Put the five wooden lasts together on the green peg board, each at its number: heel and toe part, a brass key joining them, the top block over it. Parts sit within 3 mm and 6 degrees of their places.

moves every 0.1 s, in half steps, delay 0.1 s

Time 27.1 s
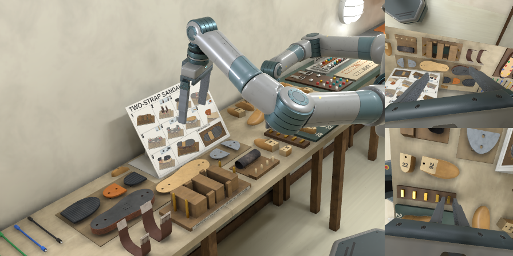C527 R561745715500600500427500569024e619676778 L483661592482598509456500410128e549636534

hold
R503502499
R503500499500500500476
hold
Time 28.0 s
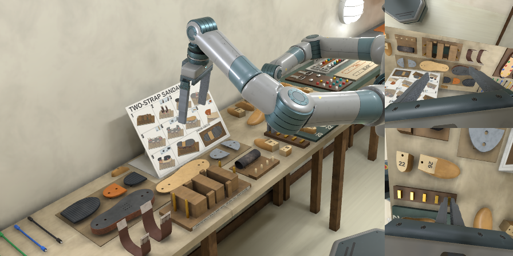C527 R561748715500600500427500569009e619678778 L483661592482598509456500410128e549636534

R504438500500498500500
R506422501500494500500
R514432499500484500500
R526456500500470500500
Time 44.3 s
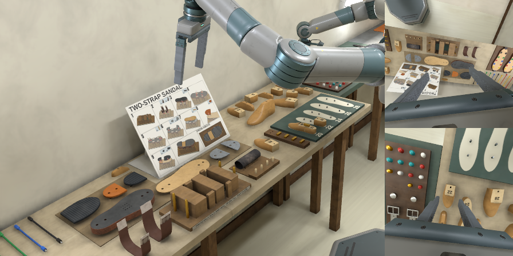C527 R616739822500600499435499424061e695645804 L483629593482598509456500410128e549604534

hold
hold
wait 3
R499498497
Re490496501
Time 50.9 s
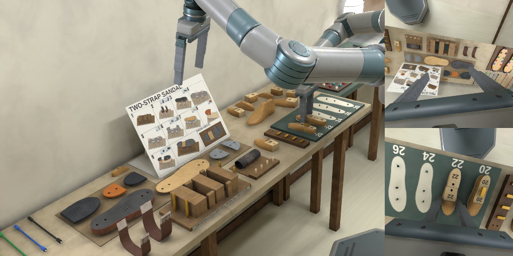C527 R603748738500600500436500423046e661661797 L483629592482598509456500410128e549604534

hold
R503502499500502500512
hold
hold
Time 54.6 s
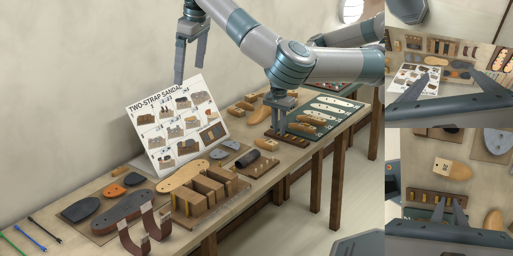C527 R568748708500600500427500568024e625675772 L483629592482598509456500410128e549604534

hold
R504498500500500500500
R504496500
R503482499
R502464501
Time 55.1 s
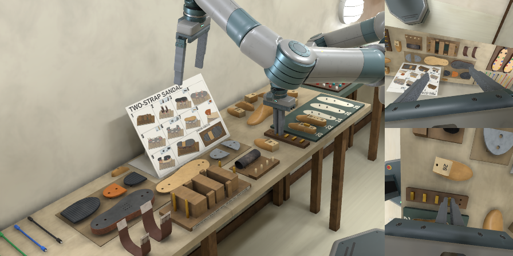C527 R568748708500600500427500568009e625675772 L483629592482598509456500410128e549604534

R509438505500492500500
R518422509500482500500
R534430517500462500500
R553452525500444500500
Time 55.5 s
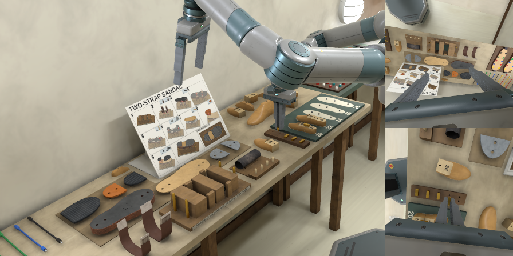C527 R569739709500600500424500565009e624670774 L483630592482598509456500410128e549604534

R574478536501422498500
R592490545501408498500
R611498552501398498500
R622498557498394499500
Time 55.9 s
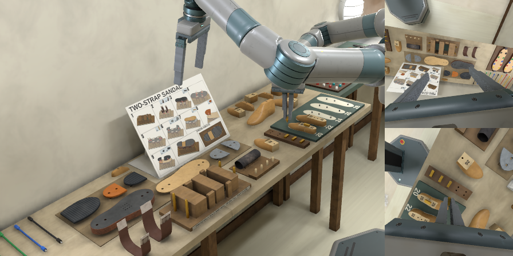C527 R580733714499600500404499528009e632664782 L483629592482598509456500410128e549604534

R621500556498394499500
R611500552499396497500e595460556
R592500545501406498500
R572500535501420498500
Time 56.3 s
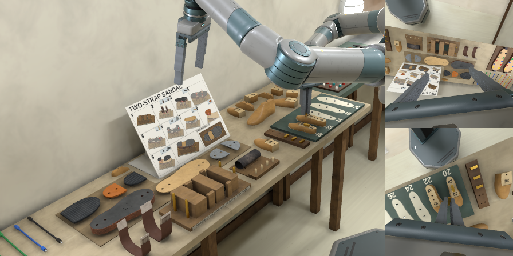C527 R601733724499600500406499465009e650659794 L483629593482598509456500410128e549604534

R551506524501442498500
R536512515500462500500
R519520507500480500500
R510522504
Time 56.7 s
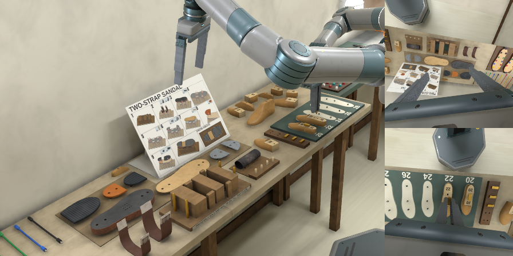C527 R611734729500600500428500431009e659655798 L483629592482598509456500410128e549604534

R503518502
R502512501
hold
hold
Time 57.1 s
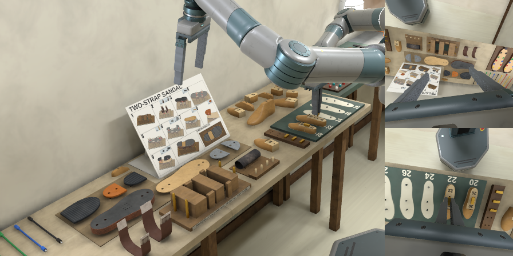C527 R612737730500600500430500428009e661657798 L483629593482598509456500410128e549604534

hold
R501504498
R501510498500502500500
R502516497
R501518498
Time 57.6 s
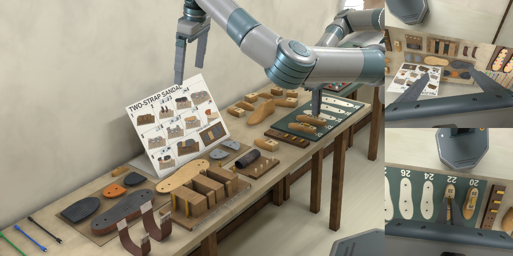C527 R612739730500600500430500428009e661657798 L483629593482598509456500410128e549604534

R503516499
R503514499
hold
hold
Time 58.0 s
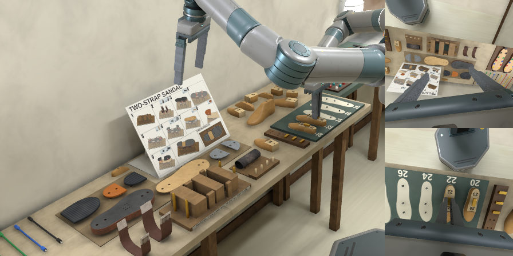C527 R612742729500600500430500429009e661659797 L483629592482598509456500410128e549604534

hold
R503502499500500500512
hold
hold
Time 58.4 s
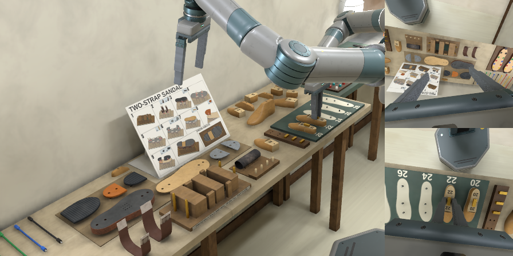C527 R612742729500600500430500429021e660659797 L483629592482598509456500410128e549604534

hold
hold
R503490499
R502478501
R498464511
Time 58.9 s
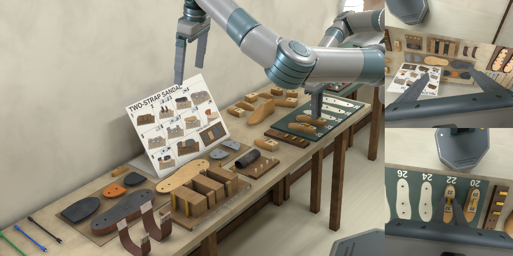C527 R612741729500600500430500429021e660660797 L483629592482598509456500410128e549604534

R491458525
R480464548
R467478573500498500506
R453490603
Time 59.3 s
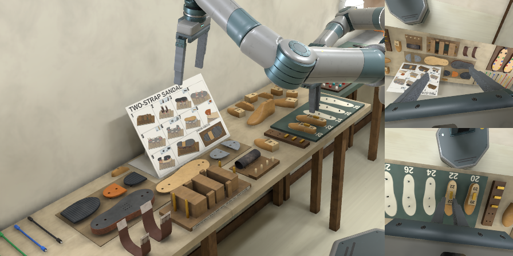C527 R609735734500600500430500429022e662655799 L483629592482598509456500410128e549604534

R440498628500498500506
R432498648e526468511
R427498660500498500505
R425498663
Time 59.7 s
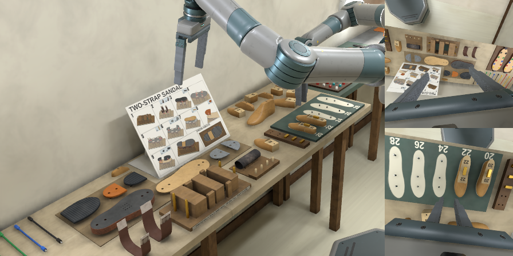C527 R598735757500600499431500428038e668650802 L483629593482598509456500410128e549604534

R425498663502496501500
R425500663
R426502659
R430506647503498502500
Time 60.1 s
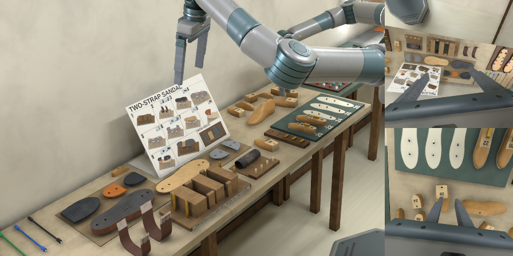C527 R585735786501600499432500427038e667647802 L483629593482598509456500410128e549604534

R441512630503498502500
R453518603
R466522575
R480518544
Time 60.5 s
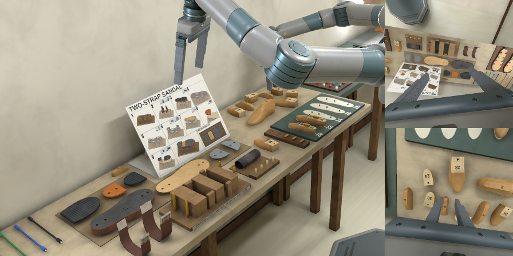C527 R575737808500600499433499426038e658649799 L483629593482598509456500410128e549604534

R489514521
R496508507502498501500
hold
hold
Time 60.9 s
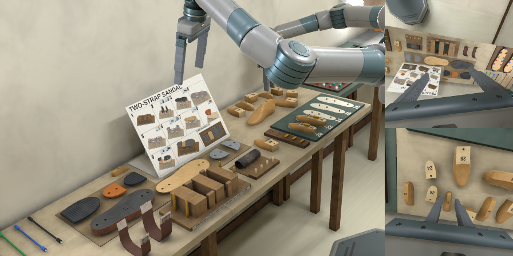C527 R572740812500600500433500426038e654650797 L483629593482598509456500410128e549604534

R503498499
hold
R503502499
R502520501
R502540501500502500500
R502554501
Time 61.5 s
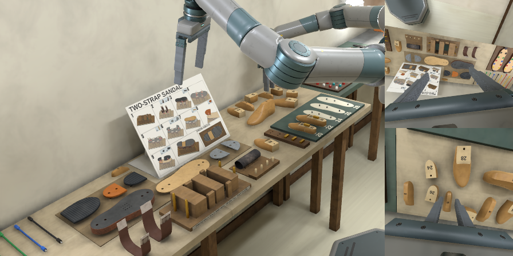C527 R572741812500600500433500425038e654651797 L483629593482598509456500410128e549604534

R502556501
R501542498
R501522498
hold
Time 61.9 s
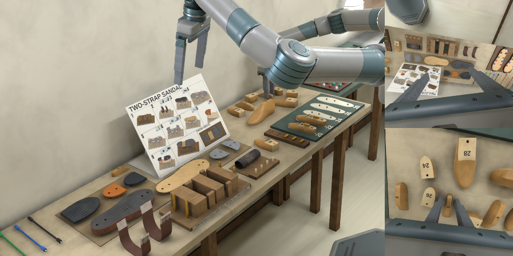C527 R572750813500600500433500426038e652656795 L483629593482598509456500410128e549604534

R503500499500500500496
hold
R503498499500500500496
hold
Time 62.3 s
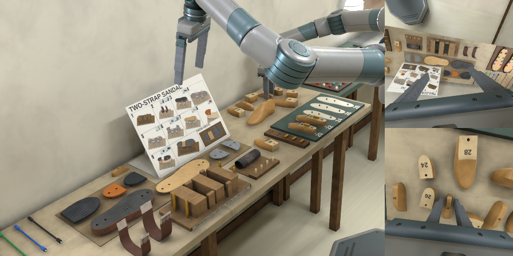C527 R572751812500600500433500426034e651656795 L483629593482598509456500410128e549604534

R503498499502500501496
hold
R502498501500500500496
hold
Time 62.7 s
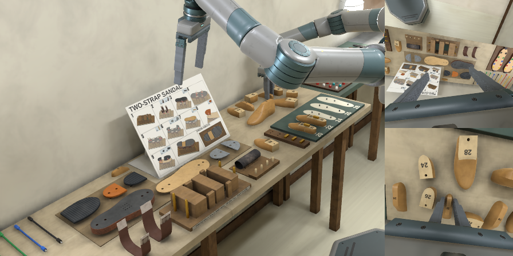C527 R572751812500600500433500426027e652656795 L483629593482598509456500410128e549604534

R501496498500500500496
R501482498
R504464498
R508436491e509464512
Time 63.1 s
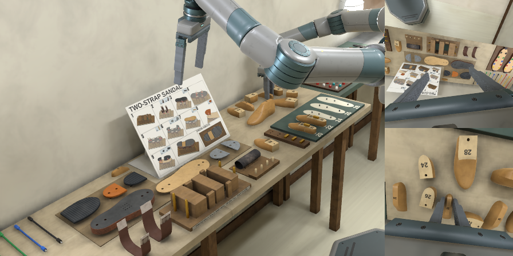C527 R572751812500600500433500426026e652656795 L483629593482598509456500410128e549604534

R514418478
R524424454
R539448430
R552474400498502499500
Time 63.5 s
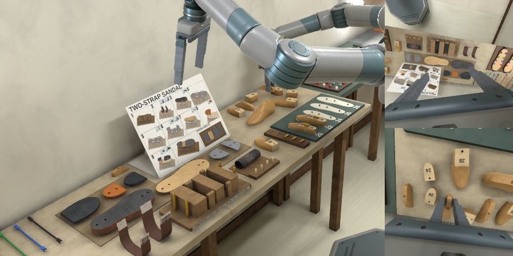C527 R574739809500600501433500426026e656649799 L483629593482598509456500410128e549604534

R562488376
R573496355
R579500344498502499500
R584500338
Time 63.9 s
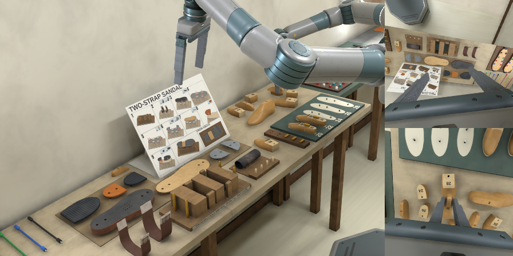C527 R584736789500600501432501427026e666647802 L483629593482598509456500410128e549604534

R583500335497504498500e513510501
R586500334e501514498
R583500335e483518494
R580500343498502499500
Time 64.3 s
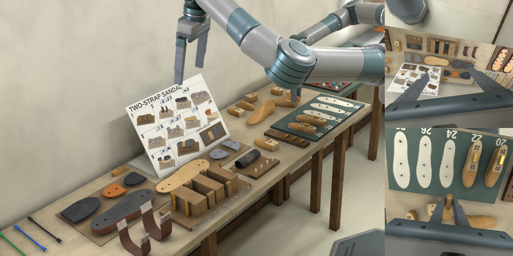C527 R598736761500600501431500428026e670649802 L483629593482598509456500410128e549604534

R574500353
R564500373498502499500
R551500398
R537504429
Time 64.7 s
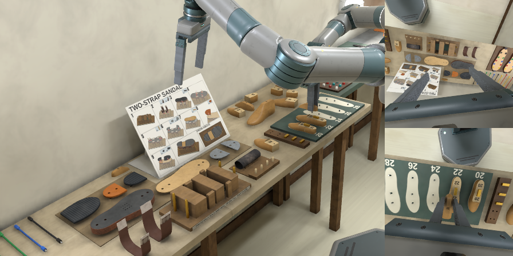C527 R611736735500600501430500429026e664654800 L483629592482598509456500410128e549604534

R526506455
R515510476
R507510488
R504508498
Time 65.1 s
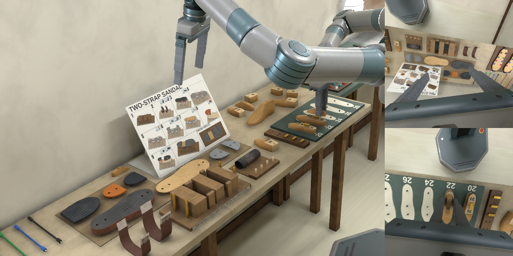C527 R616737725500600500430500429026e659658797 L483629592482598509456500410128e549604534

R503506499
hold
hold
hold
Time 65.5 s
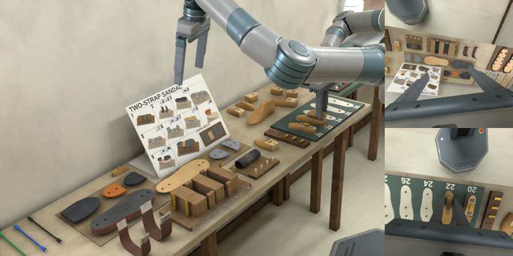C527 R616738725500600500430500429026e659659797 L483629593482598509456500410128e549604534

R502504501499502502500
R502510501499504502500
R503516499
R504518498
R503516499
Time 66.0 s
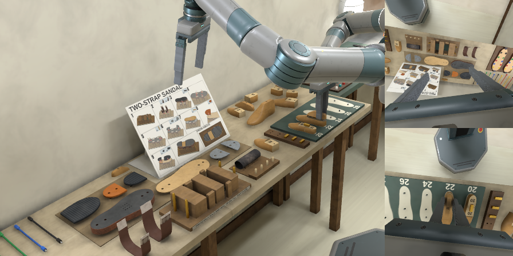C527 R616740725500600500429500430026e660660797 L483629592482598509456500410128e549604534

R502512501
hold
hold
hold
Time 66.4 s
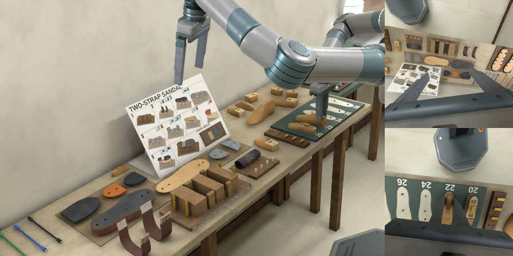C527 R616742725500600500429500430026e660662797 L483629592482598509456500410128e549604534

R502502501500500500512
hold
hold
hold
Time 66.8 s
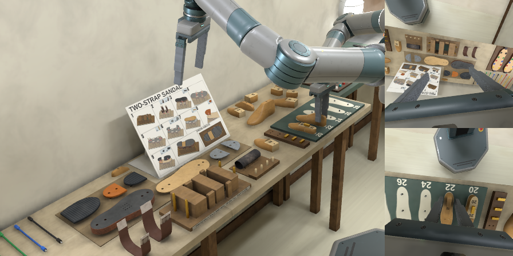C527 R616743725500600500429500430038e660662797 L483630593482598509456500410128e549604534

R503490499
R503474499
R501450506e493466507
R499424516
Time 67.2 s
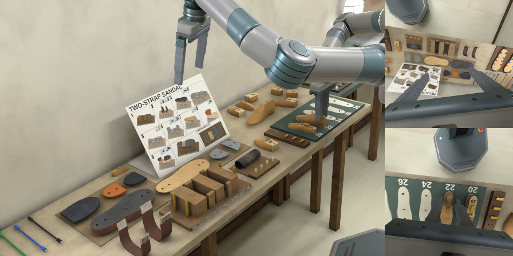C527 R616740725500600500429500430038e660661797 L483629593482598509456500410128e549604534

R494418536500496500500
R490432558500494500500
R486460588500492500506
R481482618500490500500
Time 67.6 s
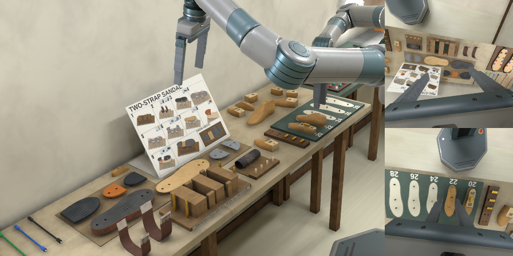C527 R615727732500600500430500428038e663652800 L483629592482598509456500410128e549604534

R475494644500486500510
R472498664500484500500
R471498673500482500504e569470510
R470498679502480501500e552472506
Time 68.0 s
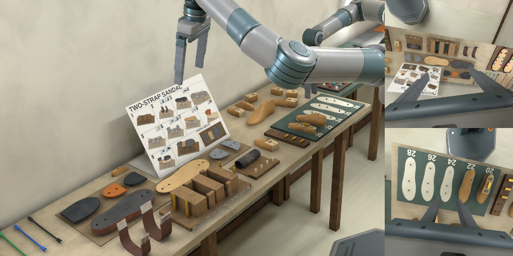C527 R610726757500600499436499423054e678645804 L483629593482598509456500410128e549604534

R468500678502480501500e533480504
R470502674502480501500e513490501
R472510664502484501500e497494501
R475524644503486502500e484502499
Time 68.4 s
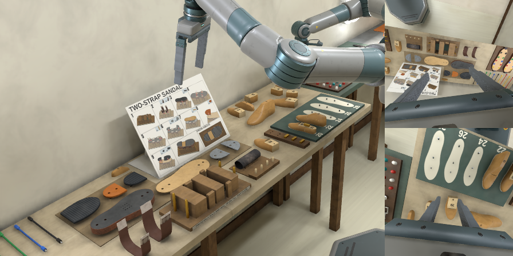C527 R604727788500600498446499416054e686641805 L483629593482598509456500410128e549604534

R480542617503488502500e473516498
R485556589504490500500
R489554559
R494544532
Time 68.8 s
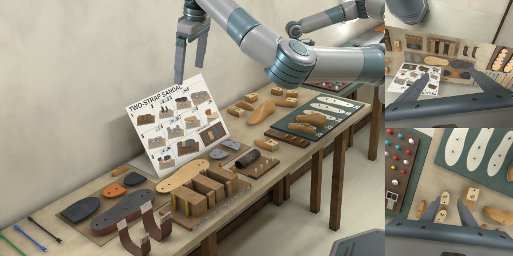C527 R601734809500600499452499412054e684643804 L483629593482598509456500410128e549604534

R497526512502498501500
R501512503
hold
hold
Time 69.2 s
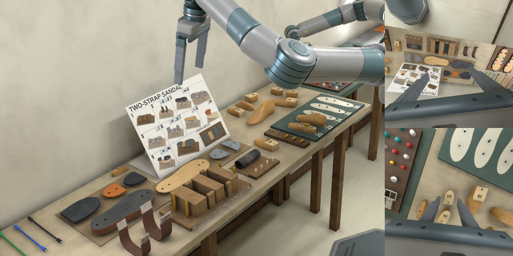C527 R600739812500600499453499412054e681645804 L483629593482598509456500410128e549604534

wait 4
R501498498
hold
hold
R499522497
R499544497
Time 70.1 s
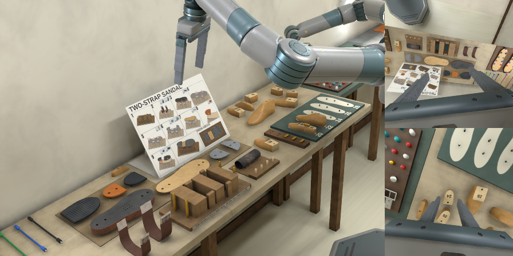C527 R600739811500600500453500412054e681645804 L483629593482598509456500410128e549604534

R501562498
R500560500
R503544499
R501524498
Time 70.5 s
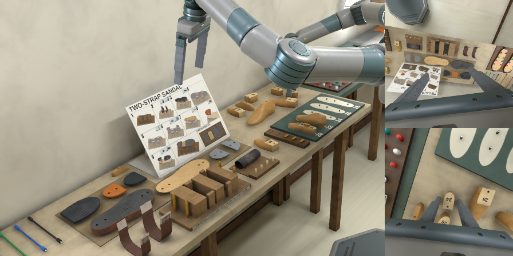C527 R600749811500600499453500412054e679649803 L483629593482598509456500410128e549604534

hold
R501500498500500500460
R503498499500500500460
R503498499500500500462
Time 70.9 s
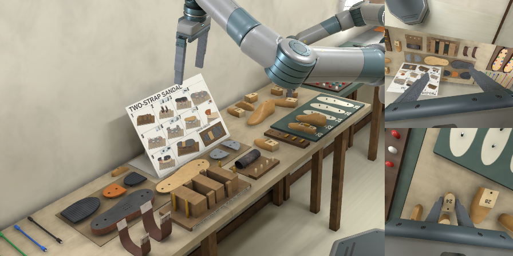C527 R600751811500600500453500412037e678651803 L483629593482598509456500410128e549604534

hold
R501496498
R502484497
R505468491500502500500
R511446474
R520436452500504500500
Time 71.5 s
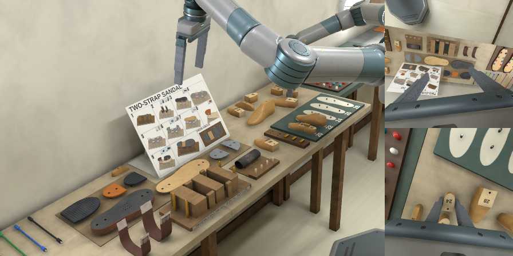C527 R600749811500600500452500412037e679650803 L483629593482598509456500410128e549604534

R534446422500508500500
R545466396500510500500
R557486369498514499500e534492502
R566494348498516499500e528498501
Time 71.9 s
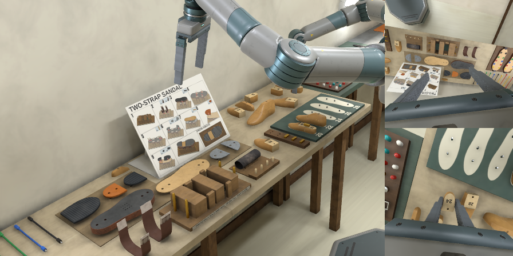C527 R605740799499600501449500414037e686646804 L483629593482598509456500410128e549604534

R568498335498518499500e519504500
R571498332498518499500e506512499
R569500334498518499500
R566500343498516499500
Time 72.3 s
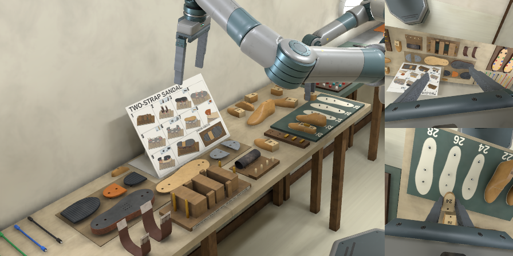C527 R616740772500600501440501420037e691646804 L483629593482598509456500410128e549604534

R558502364497512498500
R547502390496510500500
R534508422498508499500
R523512448
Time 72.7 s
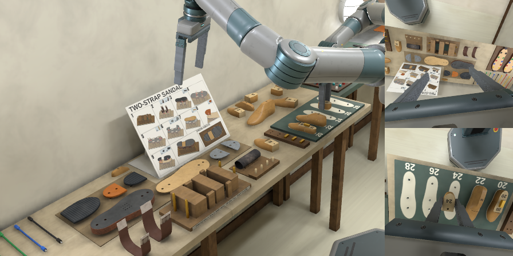C527 R626740747500600500434500425037e687651803 L483629593482598509456500410128e549604534

R511518474
R506522490
R502520497
R503514499
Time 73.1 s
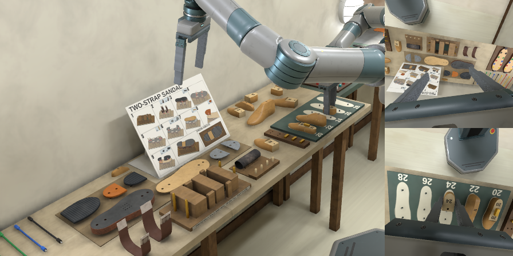C527 R629743741500600500432500427037e684655802 L483629593482598509456500410128e549604534

hold
hold
hold
hold
hold
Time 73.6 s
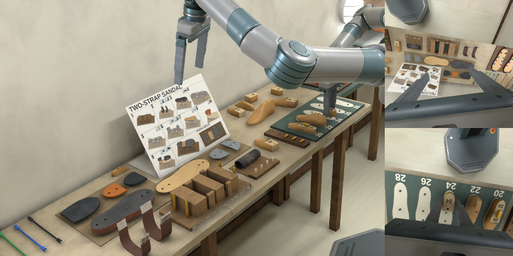C527 R629745741500600500432500426037e684656802 L483629593482598509456500410128e549604534

hold
R502498501
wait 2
R502504501499502502500
R502510501499504502500
R502516501500504500500
R503516499
R501514498
